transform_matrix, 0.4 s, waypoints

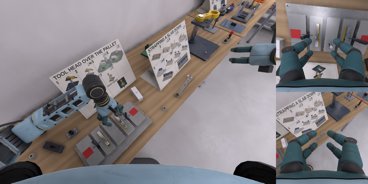R 499 -391 1186, 76 7 -64, 9 -100 0, 24, tips 19 -20 131, 19 20 131, -19 20 131, -19 -20 131. L 342 119 940, -12 -14 -98, -75 66 -1, 51, tips 19 35 132, 19 -33 131, -19 -33 132, -19 32 131. Base. Head 0 57. Camera 123 -3 1505, 54 0 -84, 0 -100 0
right matrix: 0.641 0.089 0.762 0.499 0.054 -0.996 0.070 -0.391 0.766 -0.003 -0.643 1.186; gripper: 0.024; thumb: 0.019 -0.020 0.131; index: 0.019 0.020 0.131; middle: -0.019 0.020 0.131; ring: -0.019 -0.020 0.131
left matrix: -0.646 -0.754 -0.116 0.342 -0.740 0.657 -0.144 0.119 0.185 -0.008 -0.983 0.940; gripper: 0.051; thumb: 0.019 0.035 0.132; index: 0.019 -0.033 0.131; middle: -0.019 -0.033 0.132; ring: -0.019 0.032 0.131
base: 0.000 0.000 0.000
head: -0.001 0.999

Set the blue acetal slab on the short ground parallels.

right matrix: 0.640 0.088 0.763 0.498 0.056 -0.996 0.068 -0.389 0.766 -0.001 -0.643 1.187; ring: -0.019 -0.021 0.131
left matrix: -0.181 -0.983 -0.038 0.279 -0.963 0.185 -0.195 0.284 0.199 0.001 -0.980 0.932; gripper: 0.073; thumb: 0.019 0.045 0.131; index: 0.019 -0.044 0.131; middle: -0.019 -0.045 0.131; ring: -0.019 0.044 0.131
